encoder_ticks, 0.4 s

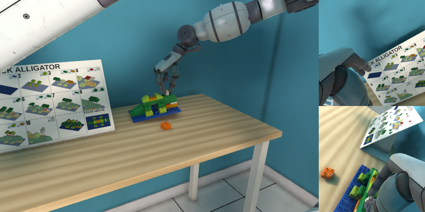R joints 84 39 -101 79 107 -42 -47, 720 -134 864, -2 -7 -100, 26 96 -7, 1, tips 22 43 152, 24 72 154, 9 55 79. L joints 33 53 -3 112 50 -89 20, 637 451 1133, 0 0 -100, -100 0 0, 119, tips 21 14 152, 30 -130 154, 6 -130 154. Torso joints 561. Base. Camera -151 461 1199, 78 -50 -37, -53 -85 1
2998,2491,903,2944,3266,1567,1509,1,22,43,152,24,72,154,9,55,79,2423,2654,2011,3325,2619,1040,2271,119,21,14,152,30,-130,154,6,-130,154,561,0,0,2048

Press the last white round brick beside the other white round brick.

2996,2493,904,2944,3265,1568,1507,0,25,61,146,27,53,148,9,55,79,2422,2654,2011,3326,2619,1040,2271,119,21,14,152,30,-130,154,6,-130,154,561,0,0,2048
